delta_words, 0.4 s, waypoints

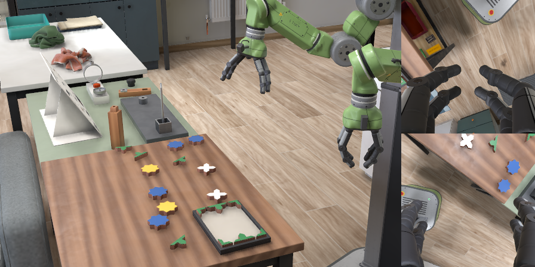R 126 605 1745, -20 98 -6, -82 -13 55, 126, tips 18 -74 147, 18 74 147, -18 74 147, -18 -74 147. L 378 658 1281, 0 100 0, 99 0 -15, 25, tips 18 23 147, 18 -18 147, -18 -18 147, -18 18 147. Base. Camera 852, -1 41 91, 100 3 0

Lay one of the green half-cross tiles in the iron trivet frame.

R right 1 L right 1 close 6t500496500i500501500m500501500r500499500
